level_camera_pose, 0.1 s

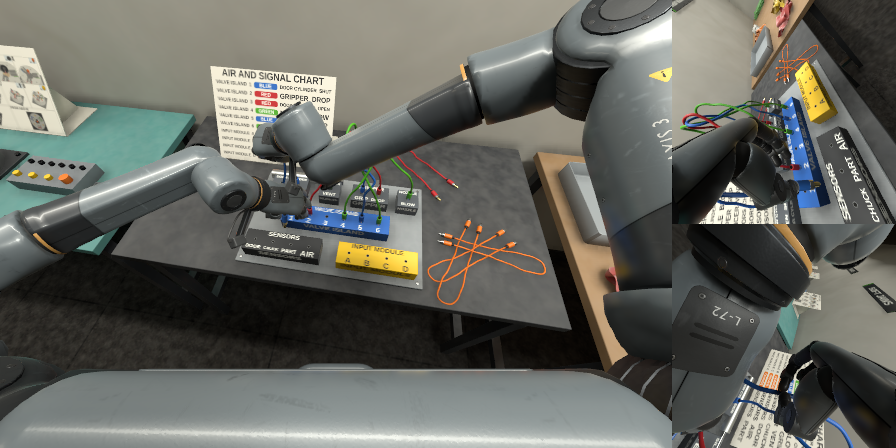R -122 436 466, 18 83 53, -94 0 33, 0, tips 17 36 108, 24 51 109, 6 45 63, -14 42 56. L -117 527 367, -18 91 36, -97 -10 -24, 29, tips 17 -24 123, 26 -70 125, 6 -70 125, -15 -69 121. Base. Head 0 57. Camera 715, 0 84 54, 100 0 0
R469609366518583553406500533000t500500500i500500500m500500500r500500500 L471632342482591536403490476029t500500500i500500500m500500500r500500500 B500500500 E500500

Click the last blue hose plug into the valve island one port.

Rt501507496i500494496
